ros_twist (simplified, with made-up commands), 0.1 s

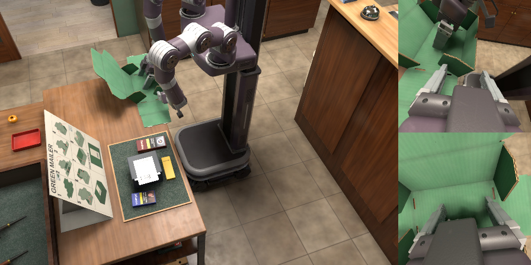R 377 -36 20, 47 -1 -88, -1 -100 0, 94. L 289 111 44, -1 -83 -56, -100 3 -3, 80. Base. Camera 559 1323 1270, -21 -59 -78, -94 33 0

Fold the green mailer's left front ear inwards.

right_twist: {linear: {x: 0.000, y: 0.000, z: 0.000}, angular: {x: 0.00, y: 0.00, z: 0.00}}
right_gripper: {position: 0.094}
left_twist: {linear: {x: 0.012, y: -0.040, z: 0.011}, angular: {x: -0.31, y: -0.33, z: -0.01}}
left_gripper: {position: 0.077}
cmd_vel: {linear: {x: 0.000, y: 0.000}, angular: {z: 0.00}}
